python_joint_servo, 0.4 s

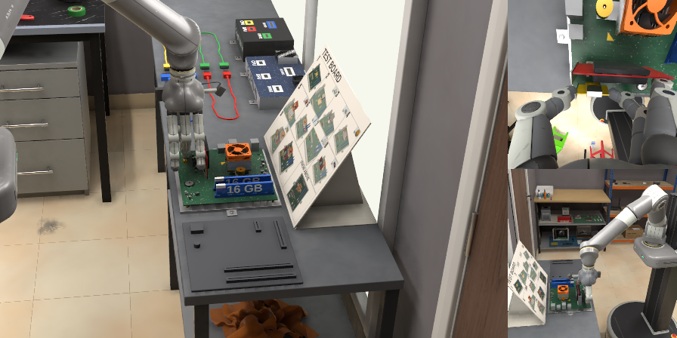R joints -57 44 -37 99 18 57 84, 554 269 68, 0 -1 -100, -8 -100 1, 54, tips 0 -39 175, 30 108 170, 0 38 177, -30 96 176. Torso joints 735. Camera 272 -1519 1106, 21 83 -52, 97 -23 3
arm.servo_j([-0.992, 0.760, -0.654, 1.736, 0.310, 0.993, 1.463])
arm.gripper.move(0.054)
arm.move_thumb(0.000, -0.039, 0.175)
arm.move_index(0.030, 0.108, 0.170)
arm.move_middle(0.000, 0.038, 0.177)
arm.move_ring(-0.030, 0.096, 0.176)
torso.move(0.735)

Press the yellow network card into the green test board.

arm.servo_j([-0.991, 0.758, -0.654, 1.738, 0.310, 0.993, 1.462])
arm.gripper.move(0.061)
arm.move_thumb(0.000, -0.043, 0.175)
arm.move_index(0.030, 0.108, 0.171)
arm.move_middle(0.000, 0.042, 0.178)
arm.move_ring(-0.030, 0.095, 0.176)
